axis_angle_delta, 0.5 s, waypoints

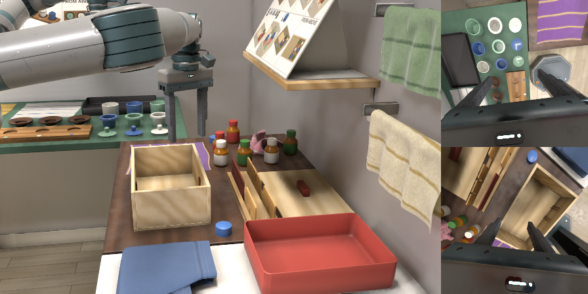R 597 -60 167, 0 0 -100, -92 -39 0, 74. L 371 482 272, 0 0 -100, 0 -100 0, 128. Base. Camera 476 -1122 532, 18 92 -35, 98 -19 0

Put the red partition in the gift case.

right position: 12.3 -1.2 -6.2; rotation: 0.00 -0.02 -1.00 24.2; gripper: 3.1
left position: 0.0 0.0 0.0; rotation: 0.78 -0.62 0.01 0.1
base: 0.0 0.0 0.0
